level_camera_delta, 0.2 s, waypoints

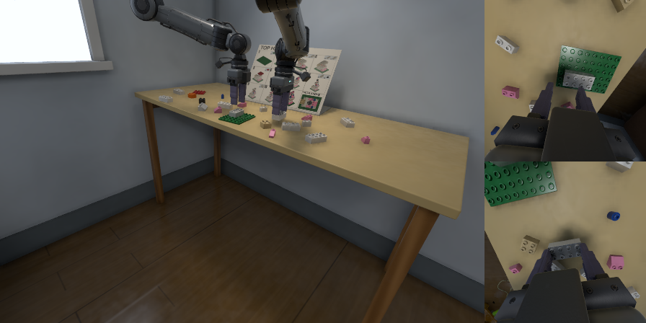R 155 233 895, 0 100 0, 55 0 84, 57. L -7 225 980, 0 100 0, -54 0 -84, 46. Base. Camera 1026, 2 46 89, 100 -5 0

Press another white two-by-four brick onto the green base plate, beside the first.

R500500502500500501490 L510500560500497500500
